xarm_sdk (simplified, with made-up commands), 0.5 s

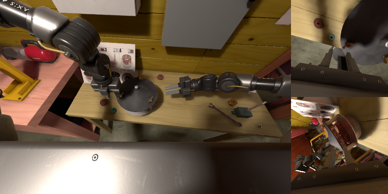R 442 -124 165, -2 95 -32, -28 -31 -91, 26. L 382 167 196, 0 0 -100, -4 -100 0, 42. Base. Camera 119 0 619, 53 0 -85, 0 -100 0
right.set_servo_cartesian([441.7, -124.1, 164.9, -109.4, 15.8, -4.3])
right.set_gripper_position(198)
left.set_servo_cartesian([382.3, 167.4, 195.9, 179.8, 0.1, -2.5])
left.set_gripper_position(322)
base.move(0.0, 0.0, 0.0)

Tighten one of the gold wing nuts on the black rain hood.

right.set_servo_cartesian([453.5, -99.5, 144.6, -90.4, -0.1, 1.1])
left.set_servo_cartesian([381.6, 167.1, 195.2, 179.8, 0.1, -2.7])
